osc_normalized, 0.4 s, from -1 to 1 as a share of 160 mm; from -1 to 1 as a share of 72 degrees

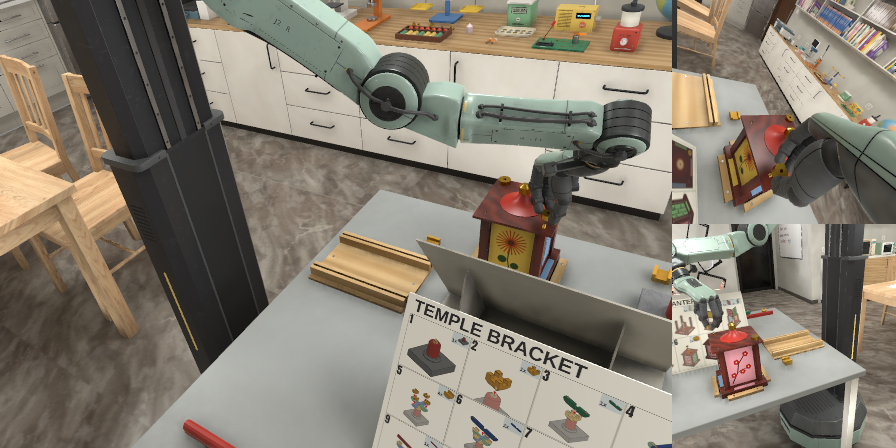R 633 232 219, 0 0 -100, -61 79 0, 17, tips 19 38 148, 30 75 150, 8 73 149, -13 51 67. Base. Camera 744 -626 824, -47 65 -60, 85 51 -11

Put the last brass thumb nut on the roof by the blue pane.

[-0.019, -0.004, -0.041, 0.000, 0.000, 0.000, 0.95, 0.000, 0.000, 0.000, 0.000, 0.000, 0.000, 0.000, 0.000, 0.000, 0.000, 0.000, 0.000, 0.000, 0.000, 0.000]
